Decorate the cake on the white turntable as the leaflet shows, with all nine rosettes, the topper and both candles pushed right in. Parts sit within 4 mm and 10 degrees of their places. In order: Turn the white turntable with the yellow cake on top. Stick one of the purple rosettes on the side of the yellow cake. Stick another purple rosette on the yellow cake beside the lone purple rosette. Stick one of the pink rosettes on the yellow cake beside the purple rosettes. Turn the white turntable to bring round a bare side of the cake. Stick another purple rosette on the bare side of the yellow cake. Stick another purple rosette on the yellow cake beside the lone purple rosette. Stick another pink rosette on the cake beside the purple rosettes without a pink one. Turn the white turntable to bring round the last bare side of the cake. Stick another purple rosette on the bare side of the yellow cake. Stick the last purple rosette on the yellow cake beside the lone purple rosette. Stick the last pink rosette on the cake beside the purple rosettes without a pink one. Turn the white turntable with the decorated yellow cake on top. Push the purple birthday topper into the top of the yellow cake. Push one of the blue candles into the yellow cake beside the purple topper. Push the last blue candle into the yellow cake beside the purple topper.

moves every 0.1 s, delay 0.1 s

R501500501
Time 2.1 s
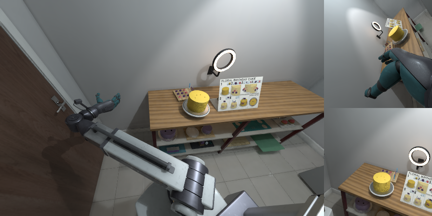C545 R419602383483501599597518517093t515490622i521603619m504605623r487605619l472601598e423605318

R501497501
R500490502e499490500
R500482502e499482500
R501477502e500477500
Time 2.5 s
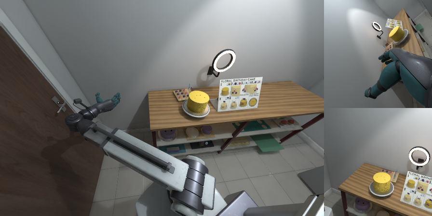C545 R419600383483501599597517517093t515490622i521603619m504605623r487605619l472602598e423604318

R501477501e500477500
R500480501e500479500
R500488501
hold
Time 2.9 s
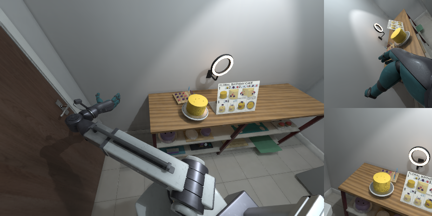C545 R418601382481501598597518519093t515490622i521603619m504605623r487605619l472602598e423604318

hold
hold
R501500502
hold
B503500500
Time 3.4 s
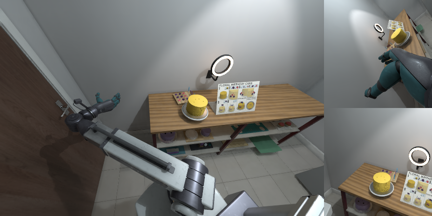C545 R418602382481501598597518518093t515490622i521603619m504605623r487605619l472602598e423604318

B514499500
B528499500
B541498500
B548498500
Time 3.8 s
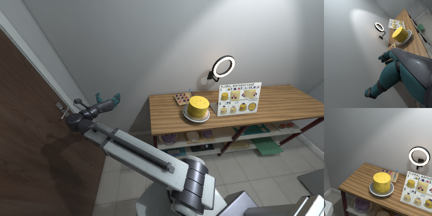C545 R419599384482501598597518518093t515490622i521603619m504605623r487605619l472602598e425602318

B551498500
B545498500
B533498500
B519499500
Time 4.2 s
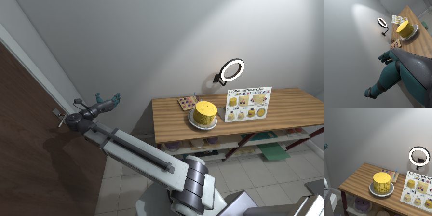C545 R416603382481501598597517518093t515490622i521603619m504605623r487605619l472602598e422604317

hold
hold
hold
hold
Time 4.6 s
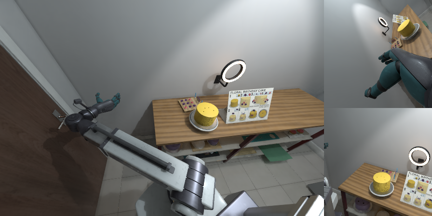C545 R419601381481501598597518518093t515490622i521603619m504605623r487605619l472602598e424604317

hold
hold
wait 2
Rr500498501
Ri501500500m501500500r500479503l500492504
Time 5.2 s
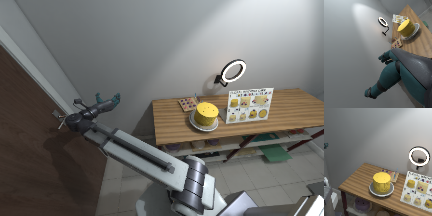C545 R419602381481501598597518518093t515490622i521603619m504605623r487605619l472602598e424604317

Ri502500500m502500500r500454495l502470507
Ri502500500r503437471l507443493
Rr504452462l509443472
Rr503476469l508464469
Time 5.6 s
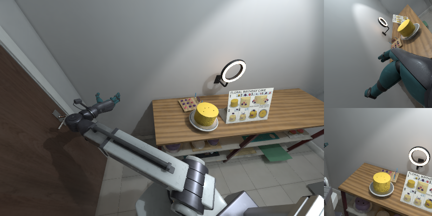C545 R419602381481501598597518518093t515490622i523603619m506605623r489547606l475555601e424604317

Rr501493486l504487477
Rl502497491
R502501503t500502500i500498501m500498500r501497493l501499496
R505506509501499498500t500506500i500495502m500494500
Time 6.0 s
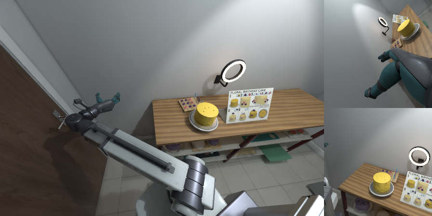C545 R419602382481501598597518518093t515491622i523603619m506605623r491532582l482532572e424604317

R510513516503498495500t500509500i500493502m500491500
R516520525505497492500t500510500i500491502m500490500
R522526534507495489500t500510500i500490502m500490500
R527530541507492485500t500511500m500489500
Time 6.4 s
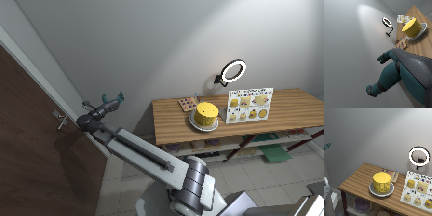C545 R424608389478497597597508523079t515500622i523594622m506595623r492531578l482532571e428611322

R531532545507490483500t500511500i500492501m500489500
R533533546505489482500t500509500i500491501m500489500
R534534547503489481500t500506500i500490500m501489500
R535533546501488481500t500505500i500489500m501495500
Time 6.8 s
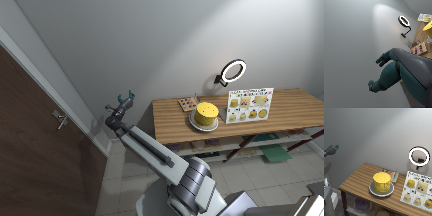C545 R436621408463495593591481536054t515513622i523583623m506581623r492531578l482532571e446628334

R537532545499488481500t500505500i500492500m500495500
R539531543496488481500t500506500i500497500m500496500
R540531542494489481500t500497500i500499500m500498500
R542529540492490481500t500506498i500493499m500494498r500500498l501500498
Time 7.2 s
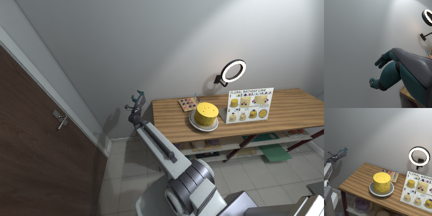C545 R450635426448509585575458551040t515519622i523574623m506574623r492531578l482532571e468640348

R545528540490490482500t500498500i500499500m500499500r499500500l501501500
R547526537489491483500t500502500
R549524536487493483500t500503500i501500500m500500501
R551522534486494482500t501516497i500493499m500494498r500499497l501499498
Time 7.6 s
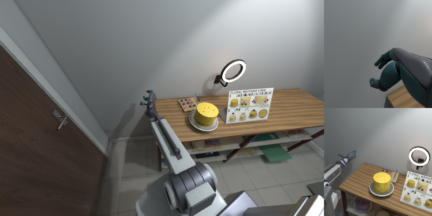C545 R468647442442535574555449567038t515519622i523573623m506572623r491531579l482532570e490642362

R552520532485495483500t500502500i500501500m500501500r500500499l500500501
R555520530484496483500l500500501
R557520527483498483500
R559519524482500484500
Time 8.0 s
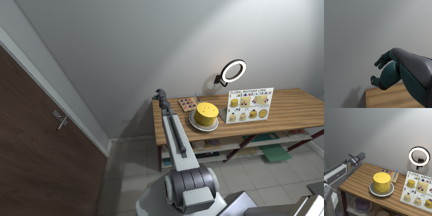C545 R493658455451567556535456583035t515523622i524573623m506573623r491531578l481532570e513636379

R560517521481501484500
R559515518480502484500
R558513514479503485500
R559511511478504485500
